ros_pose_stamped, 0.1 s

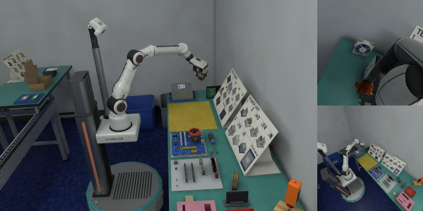R 696 393 164, 5 10 -99, 99 -15 4, 12, tips 21 43 176, 22 88 178, 10 64 89, -15 61 79, -31 59 72. Base. Camera 493 -1769 1048, -7 89 -46, 100 3 -9
pose: {position: {x: 0.6959, y: 0.3928, z: 0.1636}, orientation: {x: -0.758, y: -0.650, z: -0.051, w: 0.019}}
gripper: {position: 0.0121}
thumb: {thumb_x: 0.0213, thumb_y: 0.0430, thumb_z: 0.1761}
index: {index_x: 0.0218, index_y: 0.0885, index_z: 0.1779}
middle: {middle_x: 0.0097, middle_y: 0.0644, middle_z: 0.0890}
ring: {ring_x: -0.0148, ring_y: 0.0610, ring_z: 0.0794}
little: {little_x: -0.0312, little_y: 0.0592, little_z: 0.0718}
base: {forward: 0.0000, left: 0.0000, turn_left: 0.000}

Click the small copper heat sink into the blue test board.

pose: {position: {x: 0.6812, y: 0.3540, z: 0.1811}, orientation: {x: -0.751, y: -0.649, z: -0.108, w: 0.060}}
gripper: {position: 0.0000}
thumb: {thumb_x: 0.0225, thumb_y: 0.0592, thumb_z: 0.1715}
index: {index_x: 0.0244, index_y: 0.0712, index_z: 0.1727}
middle: {middle_x: 0.0096, middle_y: 0.0636, middle_z: 0.0897}
ring: {ring_x: -0.0151, ring_y: 0.0615, ring_z: 0.0790}
little: {little_x: -0.0302, little_y: 0.0585, little_z: 0.0727}
base: {forward: -0.0001, left: 0.0000, turn_left: 0.000}
